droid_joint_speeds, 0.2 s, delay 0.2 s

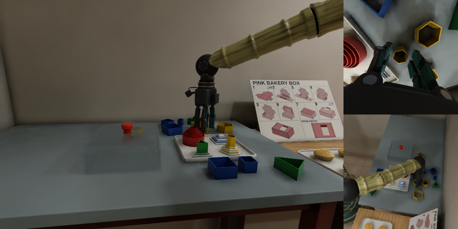R joints 124 41 44 91 -64 -70 10, 814 -312 38, -1 0 -100, 42 -91 0, 52. Torso joints 522. Camera 234 107 233, 88 -42 -21, -42 -91 1

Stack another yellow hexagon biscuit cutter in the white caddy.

[-0.01, 0.00, 0.00, -0.01, 0.00, 0.00, -0.01, 0.72, 0.000]
